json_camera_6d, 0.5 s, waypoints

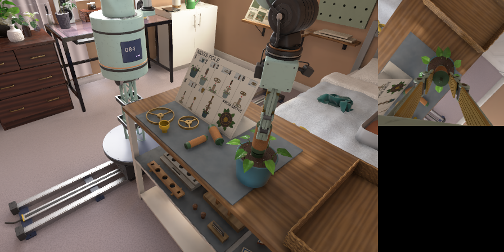R 240 5 776, -2 80 60, -32 56 -76, 49. Camera 698, 2 -80 -60
{"arm": {"position": [0.240, 0.005, 0.776], "rotation": [0.946, 0.209, -0.249, -0.324, 0.562, -0.761], "gripper": 0.049}}

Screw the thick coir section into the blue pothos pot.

{"arm": {"position": [0.241, 0.007, 0.777], "rotation": [0.787, 0.382, -0.484, -0.616, 0.462, -0.638], "gripper": 0.062}}
